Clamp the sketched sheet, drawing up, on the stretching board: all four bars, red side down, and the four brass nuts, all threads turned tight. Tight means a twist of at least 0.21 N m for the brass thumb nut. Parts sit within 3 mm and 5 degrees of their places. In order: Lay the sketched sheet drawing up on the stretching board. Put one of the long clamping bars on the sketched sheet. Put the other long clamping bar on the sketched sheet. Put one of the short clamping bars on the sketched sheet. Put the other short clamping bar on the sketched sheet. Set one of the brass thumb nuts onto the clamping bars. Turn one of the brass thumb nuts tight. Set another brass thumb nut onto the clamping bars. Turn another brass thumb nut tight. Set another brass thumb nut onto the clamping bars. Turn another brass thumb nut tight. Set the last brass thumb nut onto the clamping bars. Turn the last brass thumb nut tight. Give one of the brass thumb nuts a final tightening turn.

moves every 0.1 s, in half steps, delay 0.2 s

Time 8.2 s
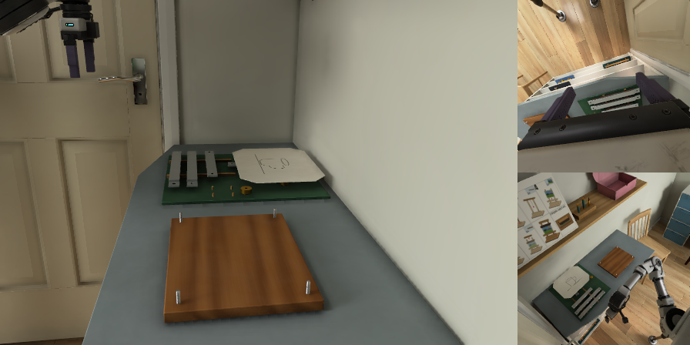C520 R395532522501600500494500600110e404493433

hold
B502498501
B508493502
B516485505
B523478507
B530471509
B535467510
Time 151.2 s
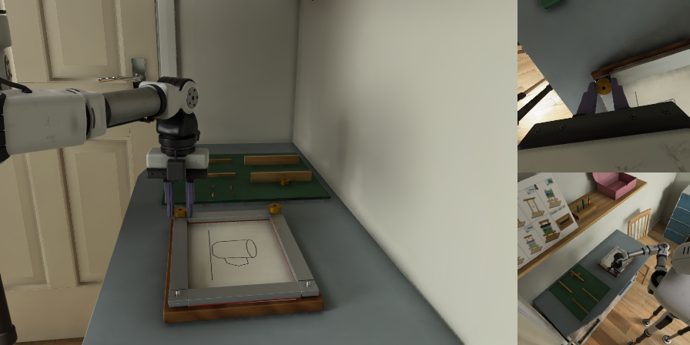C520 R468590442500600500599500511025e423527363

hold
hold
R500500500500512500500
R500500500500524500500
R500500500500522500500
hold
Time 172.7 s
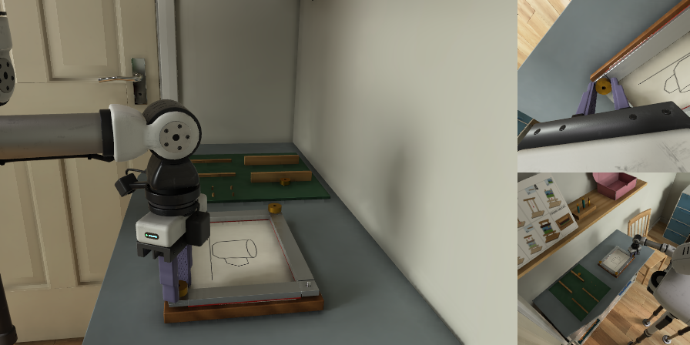C520 R477588377500600500529500596026e390528352

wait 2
R500500500500548500500
R500500500500594500500
R500500500500610500500e498512501
R500500500501610502500
R500500500501610502500
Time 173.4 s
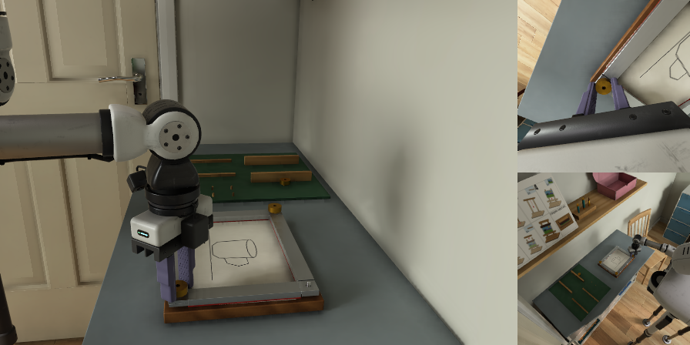C520 R477588377501600500567499574026e389529352

R500500500501610502500
R500500500499610503500
R500500500499612503500e500508500
R500500500501612502500
R500500500501610502500
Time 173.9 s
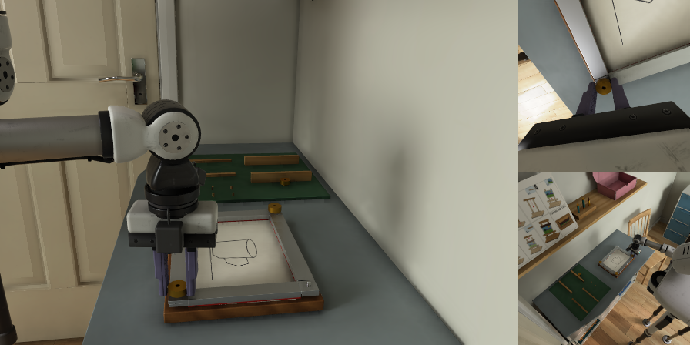C520 R477589377500600500598500481026e390530352

R500500500501610502500e503508501
R500500500501610502500
R500500500501612502500
R500500500501612502500e498514501
R500500500501610502500
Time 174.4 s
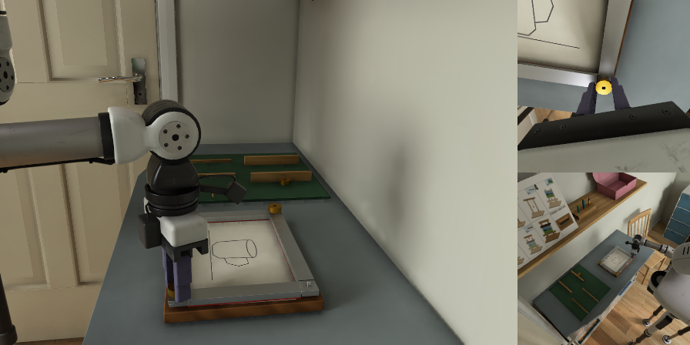C520 R477589377501600500533500406026e389532352

R500500500501610502500
R500500500501612502500
R500500500500612500500e496516501
R500500500500610500500
R500500500501610502500
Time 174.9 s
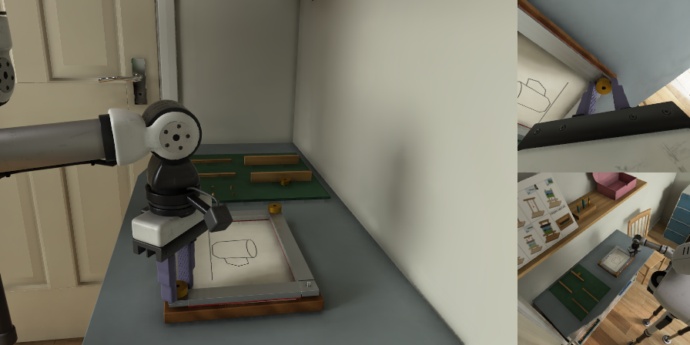C520 R477589377500600500435500424026e390536353

R500500500501610502500
R500500500500610500500
R500500500500612500500e501520504
R500500500501612502510
R500500500501610502500
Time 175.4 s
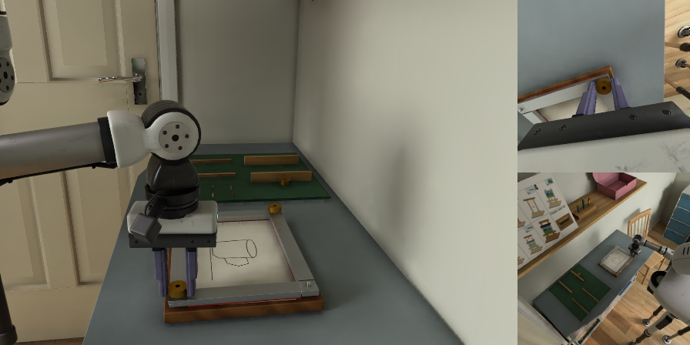C520 R477589377501600500401501517026e389540353

R500500500501594502500
R500500500500516500500
R500500500500430500500
R500500500500388500500
R500500500500380500500e504488499
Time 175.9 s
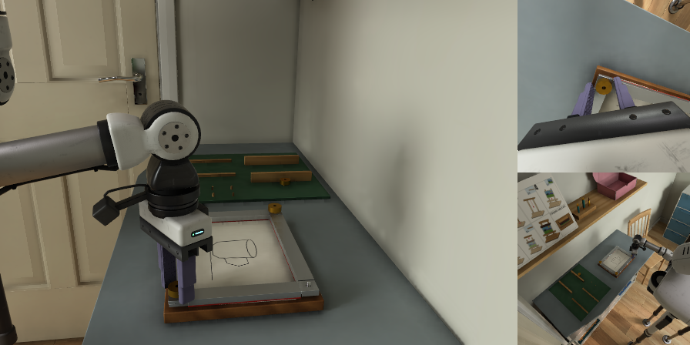C520 R477589377501600500425501566036e390540353

R500500500500380500500
R500500500499380498500
R500500500499380498500
R498500501500380500500
R500500500500380500500e502492499
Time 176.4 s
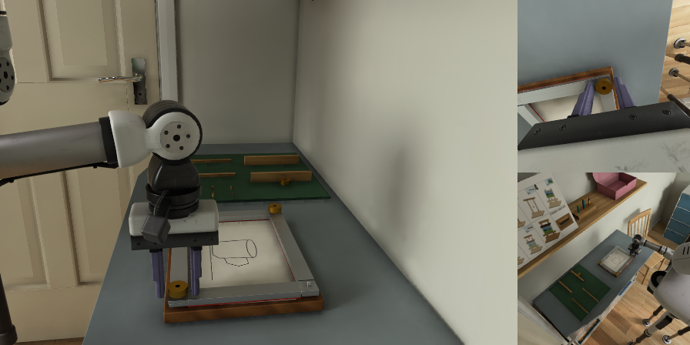C520 R477589377500600500408500462036e390536353

R500500500502380499500
R500500500502380499500
R500500500499380498500
R500500500499380498500
R500500500500380500500
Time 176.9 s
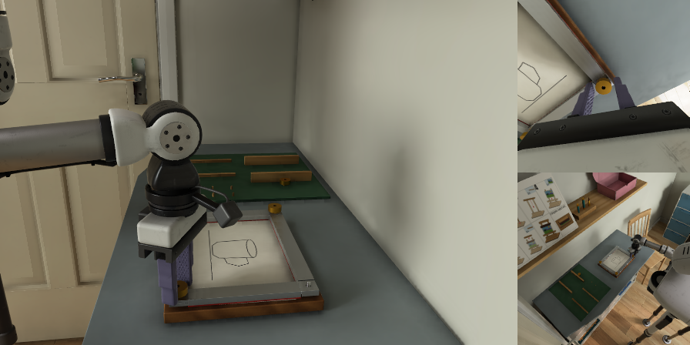C520 R477589377500600500495500400036e390533352

R500500500500380500500e497496499
R500500500501380497500
R500500500502380499500
R500500500500380500500
R500500500499380498500
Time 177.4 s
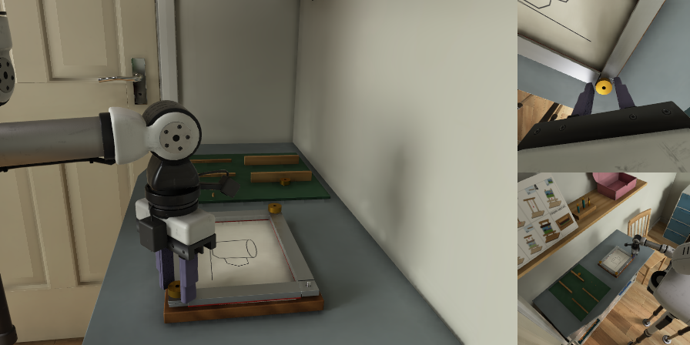C520 R477589377501600500588500452036e390530352

R500500500499380498481e500496500
R500500500500380500500
R500500500500388500500
R500500500500430500500
hold
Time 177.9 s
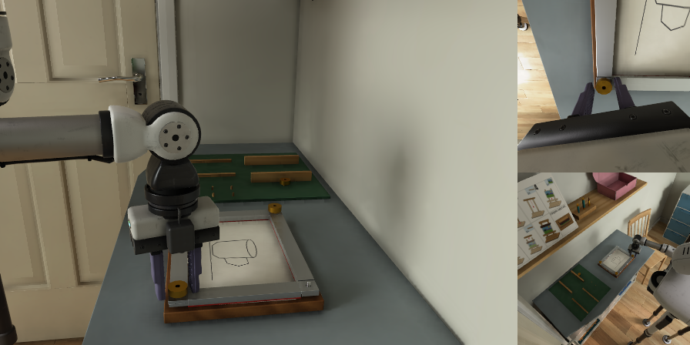C520 R477589377500600500582500558025e390528352

R500500500500496500500
hold
hold
hold
R500500500500550500500e498512501
R500500500500600500500
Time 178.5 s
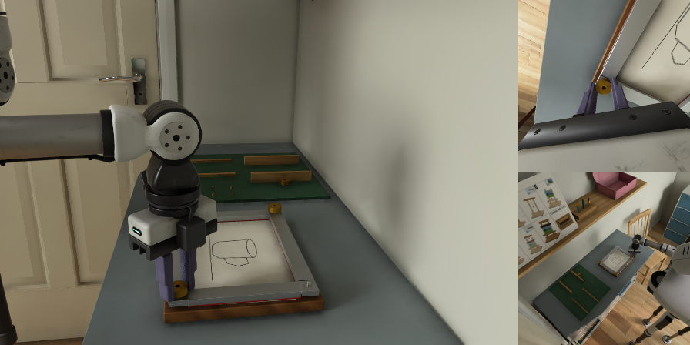C520 R477589377500600500568500574025e390528352

R500500500500618500500
R500500500501620502500
R500500500501620502500
R500500500501620502500
R500500500501620502500e503512501
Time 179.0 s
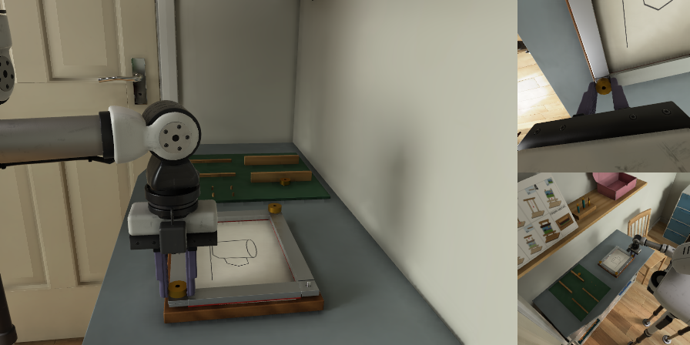C520 R477589377501600500600499490025e389530352

R500500500501620502500
R500500500501620502500
R500500500501620502500
R500500500501620502500e498516501
R500500500501620502500
